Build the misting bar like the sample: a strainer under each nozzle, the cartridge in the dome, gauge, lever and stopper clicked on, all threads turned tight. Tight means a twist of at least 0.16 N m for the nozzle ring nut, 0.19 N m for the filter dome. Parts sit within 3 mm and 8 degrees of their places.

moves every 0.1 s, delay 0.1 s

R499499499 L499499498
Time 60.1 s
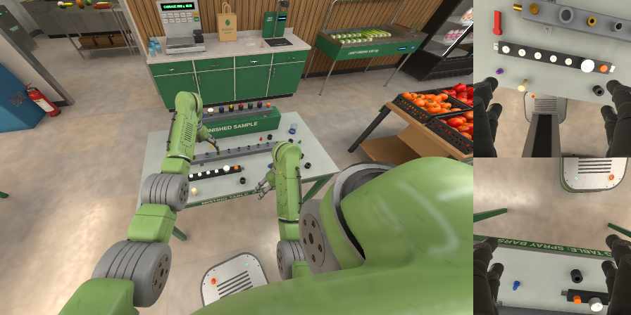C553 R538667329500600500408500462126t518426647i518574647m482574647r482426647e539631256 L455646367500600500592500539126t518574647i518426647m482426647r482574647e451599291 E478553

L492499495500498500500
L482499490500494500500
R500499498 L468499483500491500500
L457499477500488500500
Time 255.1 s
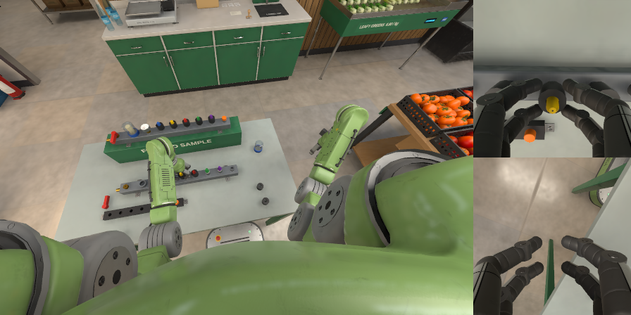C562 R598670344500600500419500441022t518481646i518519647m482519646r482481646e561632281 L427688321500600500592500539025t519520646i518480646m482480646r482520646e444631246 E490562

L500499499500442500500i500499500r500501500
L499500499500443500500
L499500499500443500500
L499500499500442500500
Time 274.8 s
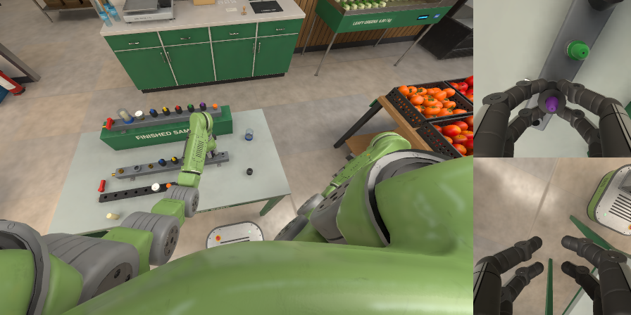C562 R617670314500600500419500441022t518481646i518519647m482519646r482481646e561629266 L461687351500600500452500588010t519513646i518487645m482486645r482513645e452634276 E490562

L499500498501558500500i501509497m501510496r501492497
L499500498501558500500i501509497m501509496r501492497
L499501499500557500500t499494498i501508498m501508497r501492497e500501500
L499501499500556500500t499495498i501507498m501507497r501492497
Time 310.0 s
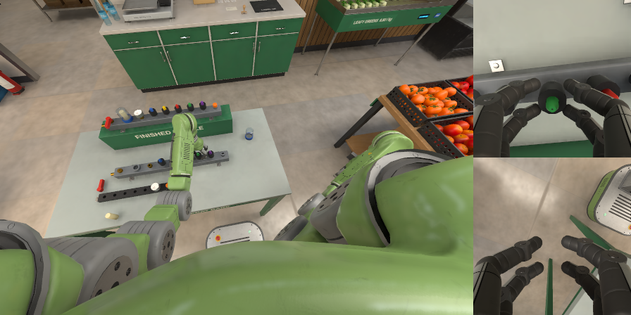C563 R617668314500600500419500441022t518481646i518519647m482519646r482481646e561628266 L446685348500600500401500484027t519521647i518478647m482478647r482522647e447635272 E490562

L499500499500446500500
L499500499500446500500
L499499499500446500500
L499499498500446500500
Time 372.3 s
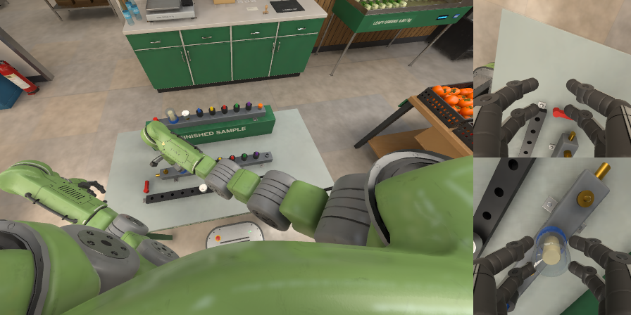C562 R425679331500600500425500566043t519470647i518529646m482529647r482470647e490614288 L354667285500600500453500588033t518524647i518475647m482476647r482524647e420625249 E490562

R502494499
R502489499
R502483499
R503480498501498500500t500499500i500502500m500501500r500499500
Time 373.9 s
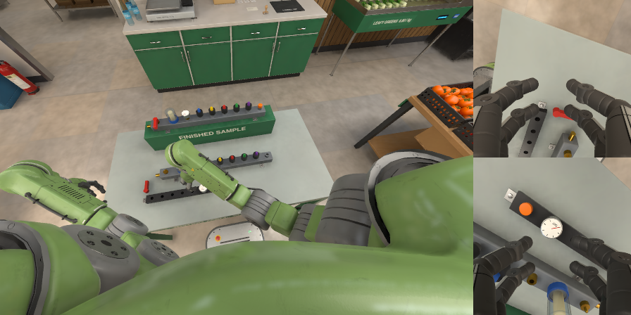C562 R454675308500600500439500421046t519469647i518531646m482530647r482469647e518631269 L354667285500600500453500588033t518524647i518475647m482476647r482524647e419625249 E490562

R504515497500471500500
R502509499500485500500
R501504499500494500500
hold
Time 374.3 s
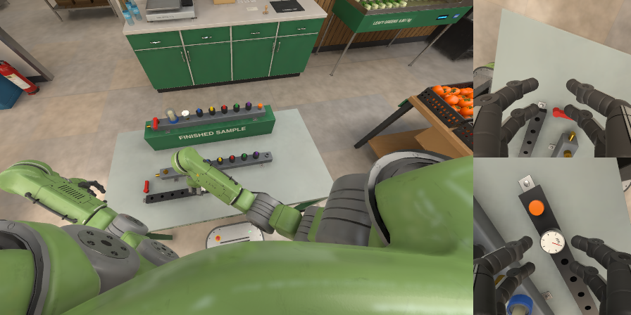C562 R456682306500600500480500402046t519469647i518531646m482530647r482469647e521633267 L354667285500600500453500588033t518524647i518475647m482476647r482524647e419625249 E490562

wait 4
R501500500
hold
hold
hold
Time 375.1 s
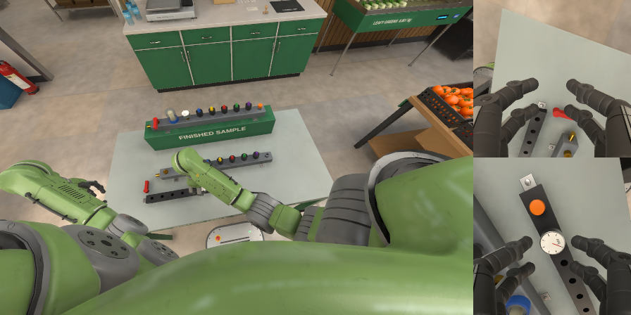C562 R456683306500600500481500402046t519469647i518531646m482530647r482469647e521633267 L354667285500600500453500588033t518524647i518475647m482476647r482524647e419625249 E490562

R501509499
R501517499
R502519499
R502517499
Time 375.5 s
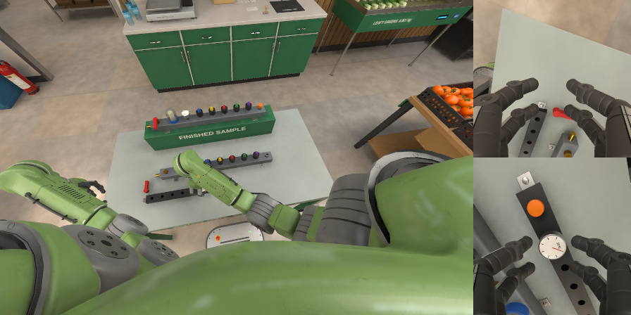C562 R456688306501600500481500402046t519469647i518531646m482530647r482469647e521634267 L354667285500600500453500588033t518524647i518475647m482476647r482524647e419625249 E490562

R501514499
R501511499t500503500i500497500m500497500r500503500
R501507499t500509500i500492500m500491500r500508500
R501504499t500513500i500488500m500488500r500512500
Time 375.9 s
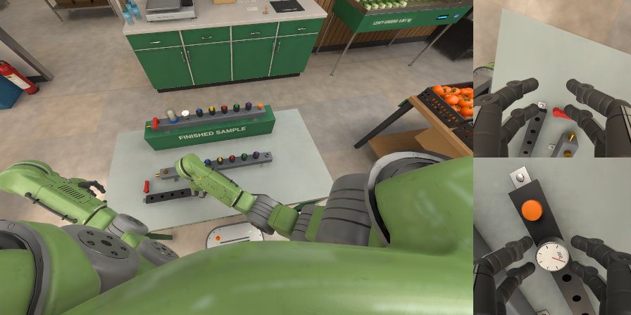C562 R456694306500600500481500402040t519472647i518529646m482528647r482472647e521636266 L354667285500600500453500588033t518524647i518475647m482476647r482524647e419625249 E490562

Rt500512500i500488500m500488500r500512500
Rt500506500i500495500m500495500r500505500
Rt500500499i500499500m500500499r500502500
Rt499514494i500481493m500480492r500519493
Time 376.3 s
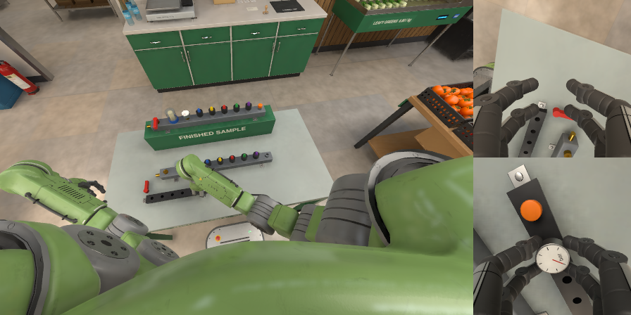C562 R456695306500600500481500402024t519481647i518521647m482520647r482480647e522636266 L354667285500600500453500588033t518524647i518475647m482476647r482524647e419625249 E490562

Rt499526487i500465482m500464481r500534482
Rt500531483i500459475m500458475r500540475
Rt500528485i500462478m500461477r500538478
R501494499t499526487i500464480m500463479r500536480
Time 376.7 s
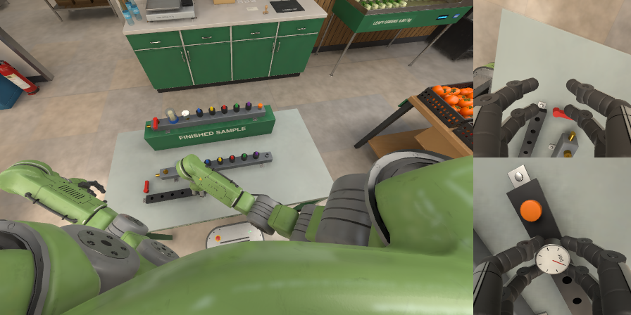C562 R456695306500600500481500402018t520484645i518518646m482517646r482483645e522636266 L354667285500600500453500588033t518524647i518475647m482476647r482524647e419625249 E490562

R501488499r500535480
R501483500
R501478500
R499470503
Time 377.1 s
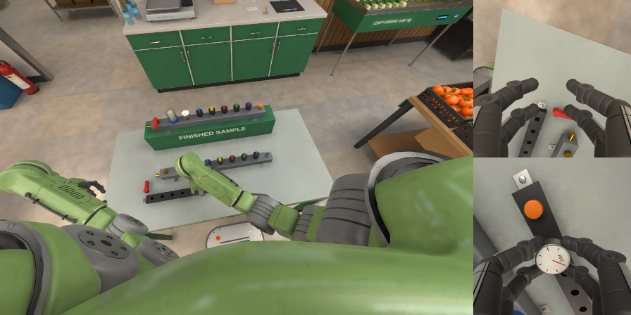C562 R456688306500600500481500402018t520484645i518518646m482517646r482483645e521634266 L354667285500600500453500588033t518524647i518475647m482476647r482524647e419625249 E490562

R497464509
R491467521
R485474533
R482484541
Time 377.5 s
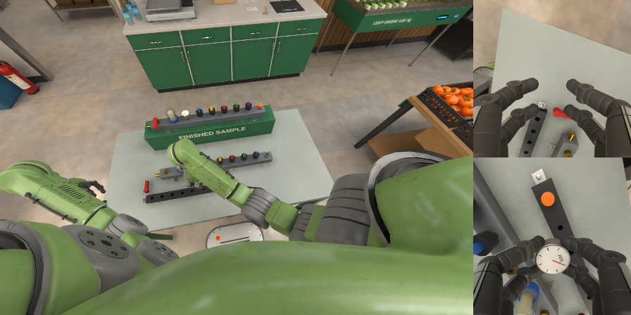C562 R451674315500600500481500402018t520484645i518518646m482517646r482483645e514628273 L354667285500600500453500588033t518524647i518475647m482476647r482524647e419625249 E490562

R482494542
R484498537
R488499529
R493502518
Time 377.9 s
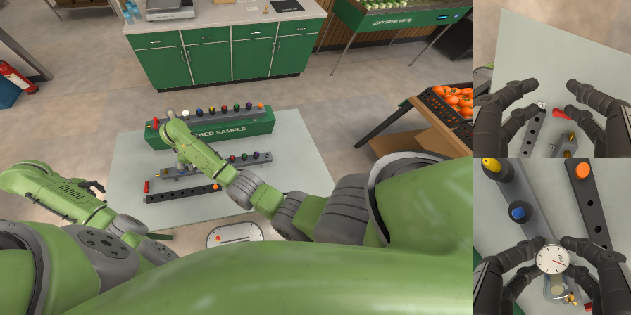C563 R445673330501600499481499402018t520484645i518518646m482517646r482483645e506622282 L354667285500600500453500588033t518524647i518475647m482476647r482524647e420625249 E490562

R497504509
R499503503
hold
R501499499
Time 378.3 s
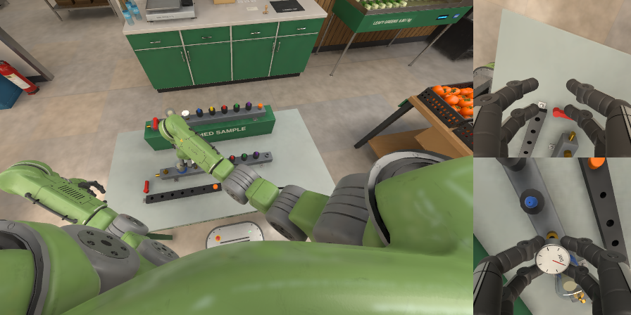C562 R443674334501600500481500402018t520484645i518518646m482517646r482483645e502619286 L354667285500600500453500588033t518524647i518475647m482476647r482524647e419625249 E490562

hold
R501500499500499501500
R501508499500497501500
R502515499501495500500
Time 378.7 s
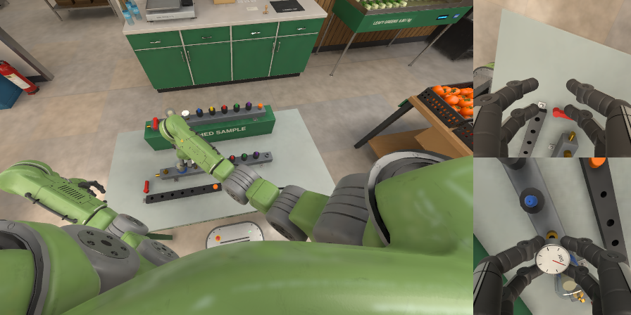C562 R443675334500600500482500402018t520484645i518518646m482517646r482483645e503620286 L354667285500600500453500588033t518524647i518475647m482476647r482524647e419625249 E490562

R502517499501496500500
R501516499
R501513500
R501510499
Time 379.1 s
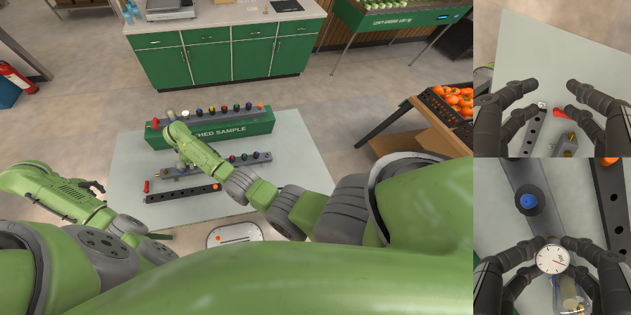C562 R443683334500600500486500401018t520484645i518518646m482517646r482483645e503622285 L354667285500600500453500588033t518524647i518475647m482476647r482524647e419625249 E490562

R502507499
R501504499
hold
hold
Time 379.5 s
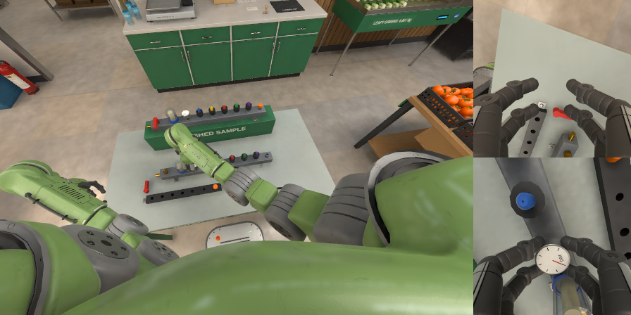C562 R443685334500600500486500401018t520484645i518518646m482517646r482483645e503622285 L354667285500600500453500588033t518524647i518475647m482476647r482524647e419625249 E490562

R502504499
R502509499
R502512499
R502515499
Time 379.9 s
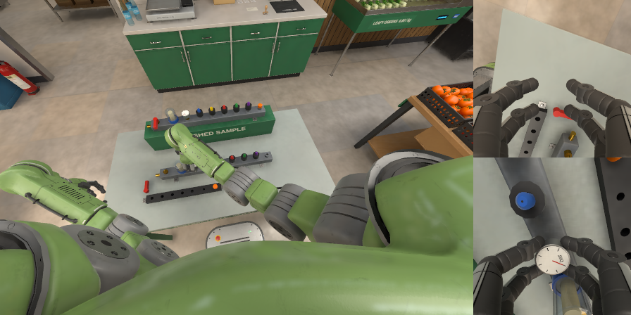C562 R442686335499600501486501401017t520484645i518518645m482517645r482483645e503623286 L354666285500600500453500588033t518524647i518475647m482476647r482524647e419625250 E490562

R502518499t499526486i500463479m500463479r500536479
R502520499
Rt499527486i500462479m500461478r500537478
R502518499t498529485i500460477m500459476r500539476
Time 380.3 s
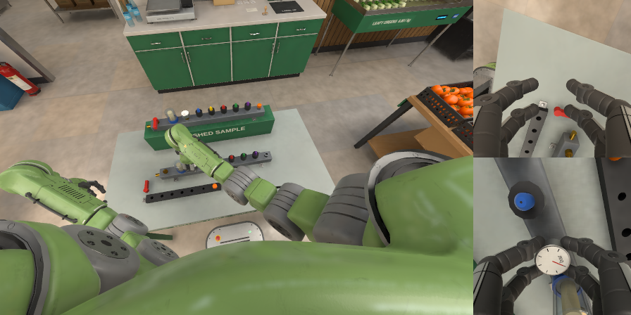C562 R441687336499600501486501401017t520485645i518518645m482517645r482484645e501622288 L353666286500600501453499588033t518524647i518475647m482476647r482524647e418625251 E490562

R502513499t498531483i500458474m500457473r500542473
R502508499
R502504499
R501500499t498530483
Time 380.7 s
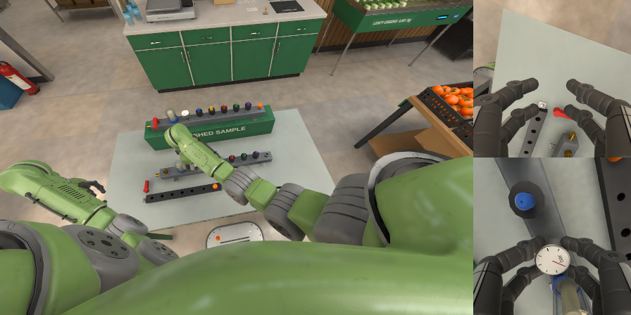C562 R442686335500600500486500401017t520485645i518518645m482517645r482484645e503622286 L354667285500600500453500588033t518524647i518475647m482476647r482524647e419625249 E490562

R501498499
R501497499
R501496499m500458473r500541474
hold
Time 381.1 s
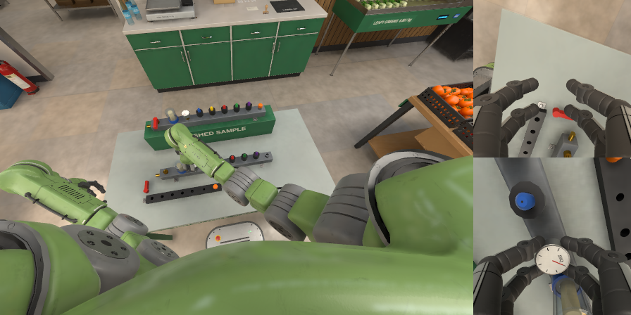C563 R443686334500600500486500401017t520485645i518518645m482517645r482484645e503623285 L354667285500600500453500588033t518524647i518475647m482476647r482524647e419625249 E490562

hold
R501497499t499516493i500477490m500476490r500523490
Rt500500499i500499500m500499500r500501500
Rt500499500i500501500m500501500r500499500
Rt500499500i500501500m500501500
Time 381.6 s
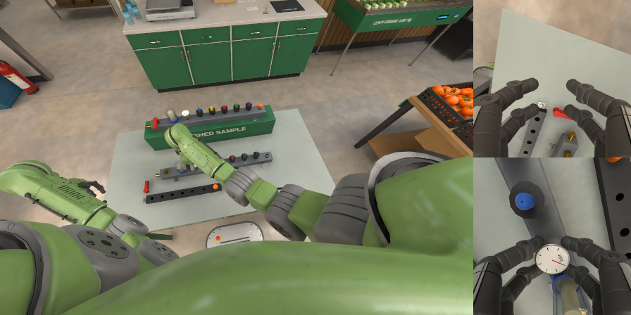C563 R443686334500600500486500401020t520483645i518519646m482518646r482482646e503623285 L354667284500600500453500588033t518524647i518475647m482476647r482524647e419625249 E490562

Rt500499499i500501499m500501499r500499499
Rt500498499i500501499m500502499r500499499
Rt499492500i500507500m500507500r500492500
Rt498490501i500509500m500509500r500491500
Rt498493502i500508501m500507501r500492501
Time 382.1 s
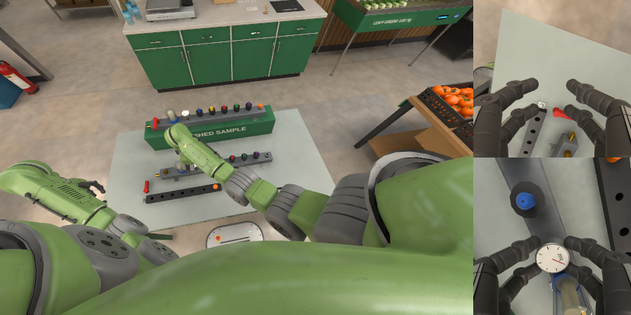C562 R443685334500600500486500401031t520477645i518524645m482523646r482477646e503623285 L354667285500600500453500588033t518524647i518475647m482476647r482524647e419625249 E490562

Rt499497501i500503501m500503501r500497501
R502498499i500500501 L505499503500495501500t500501500m500499500r500501500
R502494499 L512499509500487500500
R501490499 L523499517500478500500
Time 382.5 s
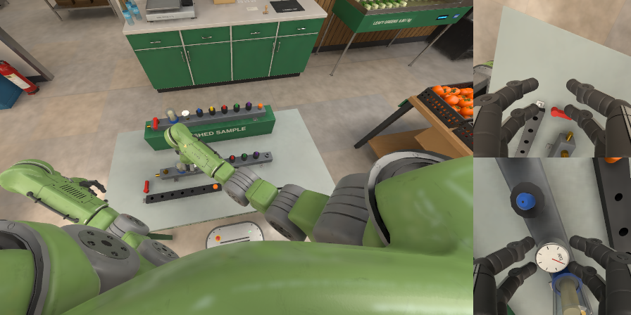C562 R443684334500600500486500401041t518472646i518529647m482528647r482472647e504622285 L356667287500600500445500584034t518525647i518475647m482475647r482525647e421626249 E490562

R501487499 L534499526500470500500e513505505
R504480500e499497501 L539502532500466500500e516502506
R510470501e502495502 L540508533500465500500
R520467503e509495501 L536518528500464500500
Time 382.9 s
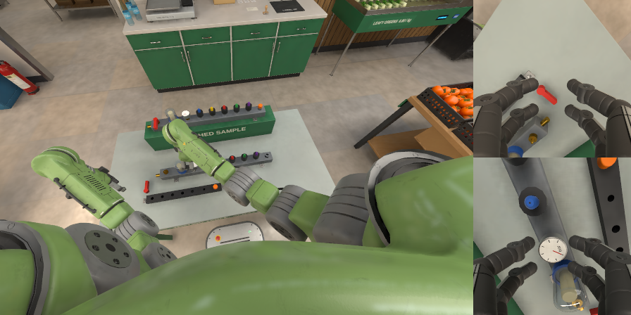C562 R444678334500600501486501401040t518472646i518528647m482528647r482472647e504622285 L369668298499600500416500554034t518525647i518475647m482475647r482525647e426628251 E490562

R533470505 L528530522500464499500
R543479507 L519537515501465499500
R548487509 L511535508501466500500
R551494509 L505528503501473500500
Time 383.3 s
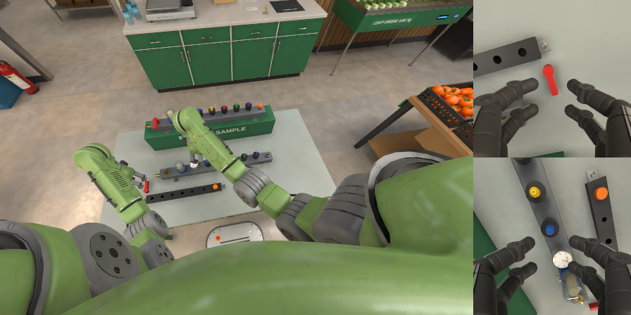C563 R461666338499600501486501401040t518472646i518528647m482528647r482472647e514622283 L380683307500600499400500498034t518525647i518475647m482475647r482525647e431637252 E490562

R552498509 L502519500501484500500
R550500508 L502510499501493500500
R546500507 L501503499
R538502507 L501500499500499501500
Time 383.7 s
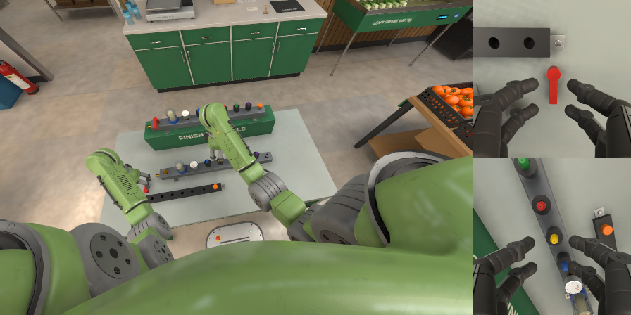C562 R479665341499600501486501401040t518472646i518528647m482528647r482472647e522624281 L380689308500600500402500483034t518525647i518475647m482475647r482525647e431639251 E490562

R528505505 L501499499
R517505503
R507502500
hold
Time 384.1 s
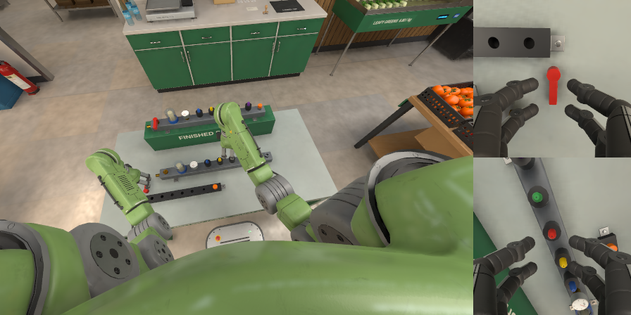C562 R489667344499600500486500401040t518472646i518528647m482528647r482472647e528625280 L380689308500600500402500482034t518525647i518475647m482475647r482525647e431639251 E490562

R501499499
hold
L500503499
L499512499
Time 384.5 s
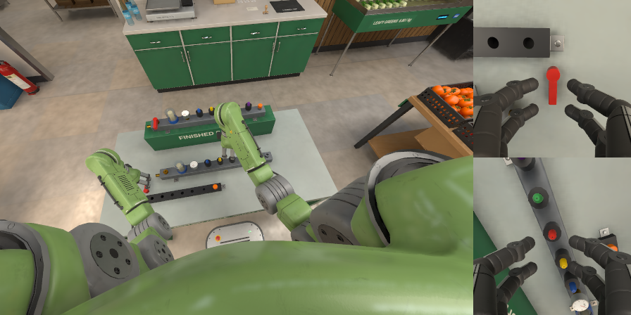C562 R490667344500600500486500401040t518472646i518528647m482528647r482472647e528625280 L380689308500600500402500482034t518525647i518475647m482475647r482525647e431639251 E490562

L499517499500499499500
L501517499
L501514499
L501512499501500501500
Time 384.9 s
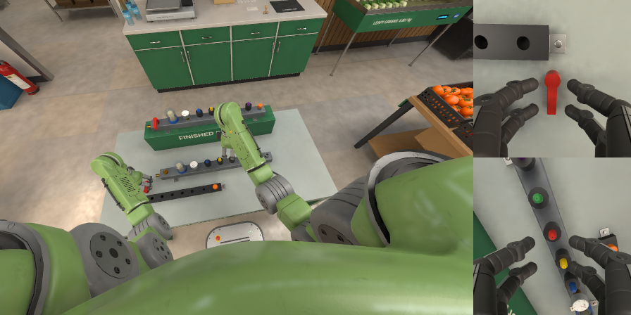C563 R490667344500600500486500401040t518472646i518528647m482528647r482472647e528625280 L380696308501600499402501481034t518525647i518475647m482475647r482525647e431640251 E490562

L501508499t500494500i500506500m500506500r500495500
L501504499t500488500i500512500m500511500r500489500
L501502499t500488500m500512500r500488500
L501501499t500495498i500507497m500507498r500493498
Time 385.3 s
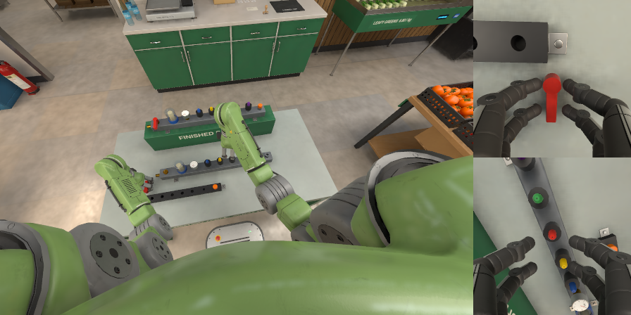C562 R489667344500600500486500401040t518472646i518528647m482528647r482472647e528625280 L380700308500600500402500481020t518518647i518482647m482481647r482519647e432640251 E490562

Lt500491496i500515494m500513495r500488495
Lt500486493i500523489m500518491r500482491
Lt500484493i500523490m500518492r500482492
L501495499m500516492
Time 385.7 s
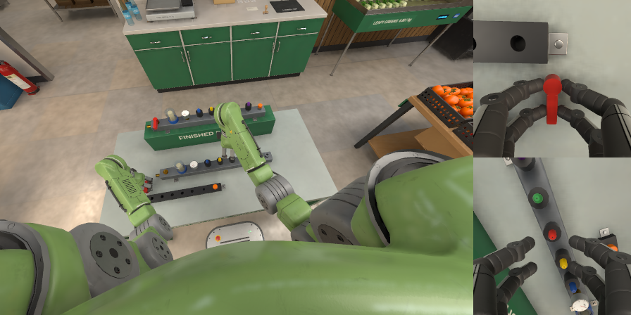C562 R490667344500600500486500401040t518472646i518528647m482528647r482472647e528625280 L380700308500600500402500481016t518516646i518484646m482488645r482513645e432641251 E490562

L501489499m500516493r500484493
L501483499500507500500
L501480500500520500500
L502476501500534500500
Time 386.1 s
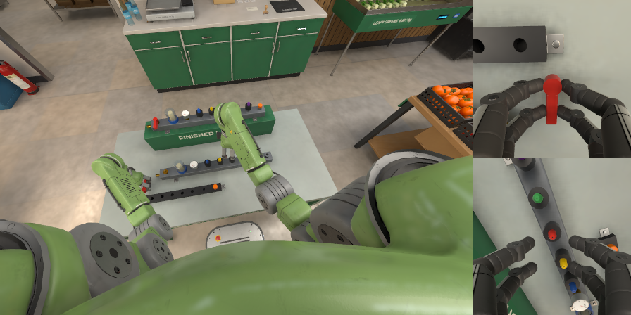C562 R490667344500600500486500401040t518472646i518528647m482528647r482472647e528625280 L380694308500600500400500495016t518516646i518484646m482488645r482512645e432640251 E490562

L504472501500545500500
L507471502500551500500
L510472504500554500500
L515474507500555500500
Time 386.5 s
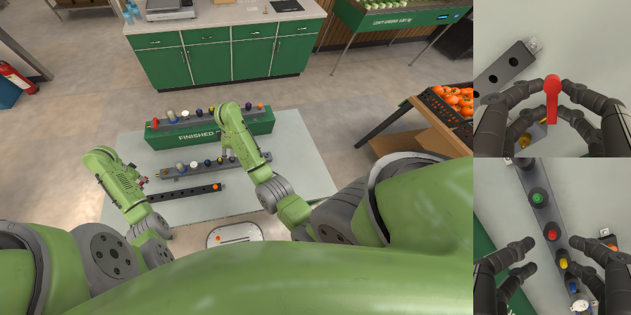C562 R490667344500600500486500401040t518472646i518528647m482528647r482472647e528625280 L382684309500600500417500555016t518516646i518484646m482488645r482512645e432637251 E490562

L519478510500554500500
L523484512499554500500
L526491513500554500500
L526496513500554500500
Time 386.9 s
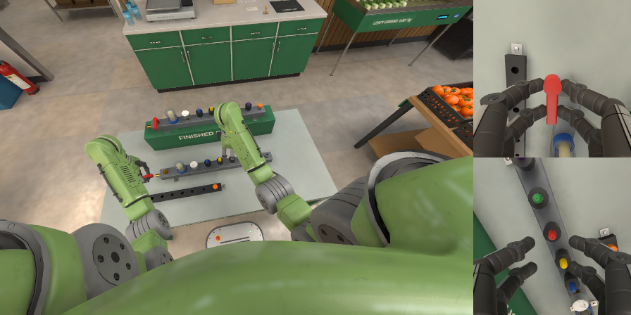C562 R489667344500600500486500401040t518472646i518528647m482528647r482472647e528625280 L390675314500600500484500599016t518516646i518484646m482488645r482512645e433632253 E490562

L525498512500554500500
L523499511500554499500
L519499509500554499500
L516500507501553500500
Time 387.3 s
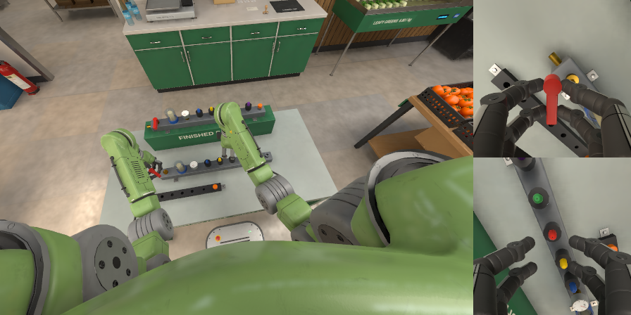C562 R489667344500600500486500401040t518472646i518528647m482528647r482472647e528625280 L400675319500600499561501579016t518516646i518484646m482488645r482512645e436629253 E490562

L512501506501550500500
L509502504500540500500
L505502502500524500500
L503502500501511499500
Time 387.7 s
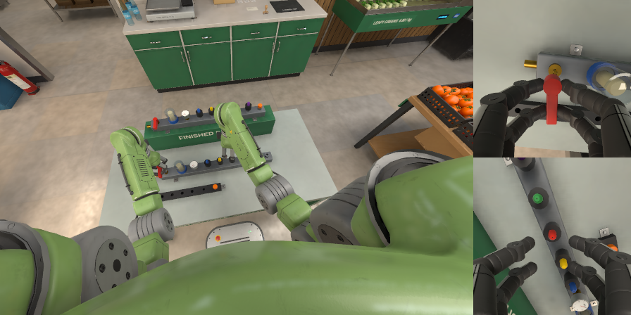C562 R489667344500600500486500401040t518472646i518528647m482528647r482472647e528625280 L405676322499600499597501524016t518516646i518484646m482488645r482512645e438627254 E490562

hold
L500500499500500500500
hold
hold
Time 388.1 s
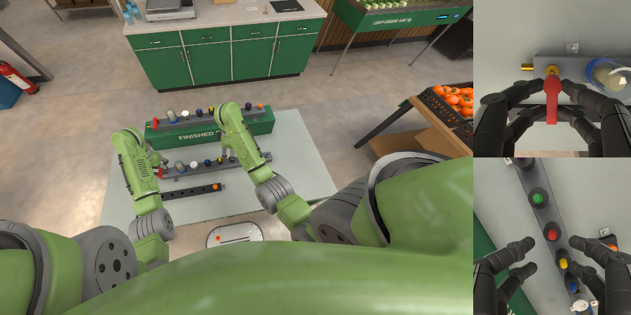C562 R489667344500600500486500401040t518472646i518528647m482528647r482472647e528625280 L405676322500600500598500519016t518516646i518484646m482488645r482512645e438627253 E490562

L501507499
L500515499i500523489m500515493
L500518499
L500516499
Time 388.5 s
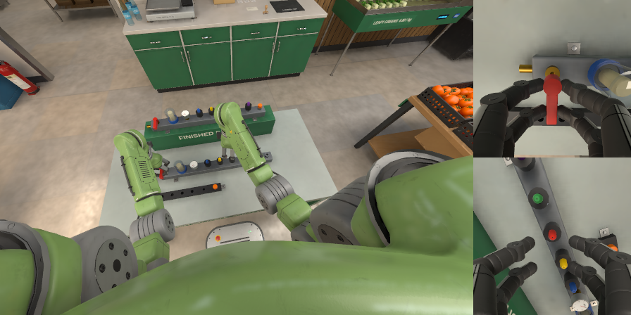C562 R489667344500600500486500401040t518472646i518528647m482528647r482472647e528625280 L405682322500600500598500519016t518516646i518484646m482488645r482512645e438629253 E490562

L501513499
L501510499t500488495i500517493m500511496r500488495
L501507499t500496499i500506498m500504499r500496499
L501504499t500501500i500499500m500499500r500501500
